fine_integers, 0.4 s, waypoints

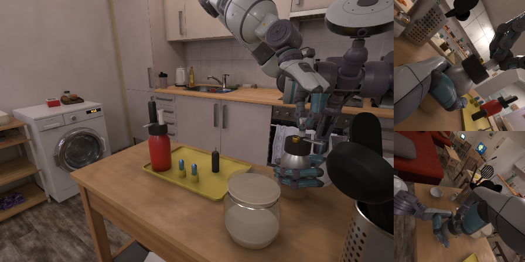R 526 -187 218, 4 -3 -100, 84 54 2, 1, tips 22 45 152, 30 63 154, 6 70 154. L 548 -236 82, -2 -100 -8, -100 2 1, 44, tips 22 -22 152, 30 -89 154, 6 -82 153. Base. Camera 1152 -271 409, -88 -33 -34, -34 94 -3
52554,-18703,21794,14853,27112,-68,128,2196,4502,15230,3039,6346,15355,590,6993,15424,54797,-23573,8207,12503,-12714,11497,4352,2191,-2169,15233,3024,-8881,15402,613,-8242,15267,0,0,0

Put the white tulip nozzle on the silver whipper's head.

52937,-18805,21493,21288,22377,-303,0,2006,5544,14884,2999,6102,15265,651,6246,15116,54921,-23603,7953,12531,-12708,11562,2886,2059,-3585,15098,2963,-7893,15197,611,-8220,15258,-77,-50,-7
